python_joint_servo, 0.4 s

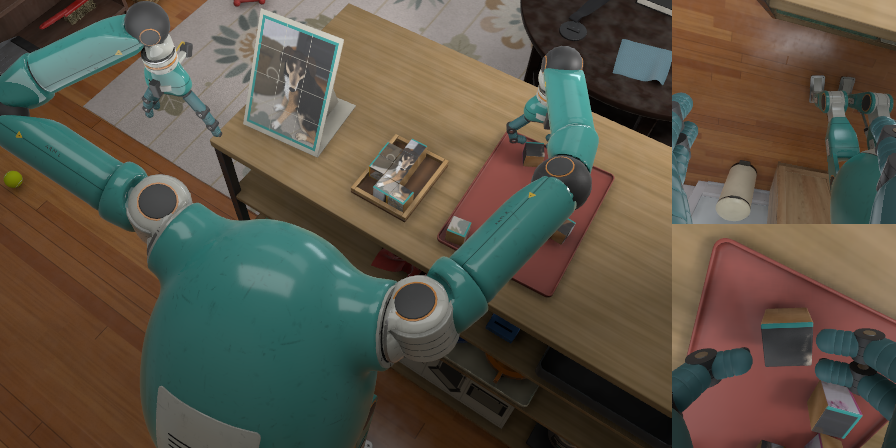R joints 114 53 -91 48 -75 83 -90, 673 -288 59, 0 0 -100, 33 -94 0, 41, tips 0 -30 129, 12 29 131, -12 29 131. L joints 122 117 -63 131 -55 104 -42, 306 346 244, 0 0 -100, 0 -100 0, 126, tips 0 75 145, 12 -74 147, -12 -74 147. Torso joints 387. Base. Camera -295 -320 1191, 45 26 -85, 43 -90 -5
right.servo_j([1.995, 0.922, -1.592, 0.843, -1.304, 1.456, -1.578])
right.gripper.move(0.041)
right.move_thumb(0.000, -0.030, 0.129)
right.move_index(0.012, 0.029, 0.131)
right.move_middle(-0.012, 0.029, 0.131)
left.servo_j([2.134, 2.036, -1.107, 2.293, -0.968, 1.819, -0.728])
left.gripper.move(0.126)
left.move_thumb(0.000, 0.075, 0.145)
left.move_index(0.012, -0.074, 0.147)
left.move_middle(-0.012, -0.074, 0.147)
torso.move(0.387)
base.move(0.000, 0.000, 0.000)

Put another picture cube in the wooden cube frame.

right.servo_j([1.991, 0.939, -1.592, 0.868, -1.304, 1.450, -1.562])
right.gripper.move(0.042)
left.servo_j([2.134, 2.035, -1.107, 2.293, -0.967, 1.819, -0.727])
